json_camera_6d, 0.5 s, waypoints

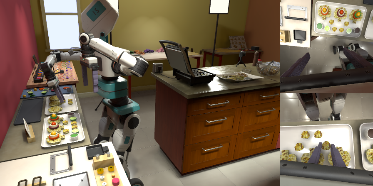R -566 51 1578, 30 88 37, 15 34 -93, 33. L -270 -34 1181, 0 94 34, -57 -28 77, 128. Base. Camera 648, 0 -94 -34
{"right": {"position": [-0.566, 0.051, 1.578], "rotation": [0.940, -0.339, 0.033, 0.155, 0.338, -0.928], "gripper": 0.033}, "left": {"position": [-0.270, -0.034, 1.181], "rotation": [-0.821, 0.194, -0.538, -0.572, -0.282, 0.771], "gripper": 0.128}, "base": [0.000, 0.000, 0.000]}

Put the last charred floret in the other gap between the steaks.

{"right": {"position": [-0.567, 0.078, 1.590], "rotation": [0.939, -0.341, 0.038, 0.158, 0.332, -0.930], "gripper": 0.048}, "left": {"position": [-0.270, -0.035, 1.181], "rotation": [-0.821, 0.194, -0.538, -0.571, -0.281, 0.771], "gripper": 0.128}, "base": [0.000, 0.000, 0.000]}
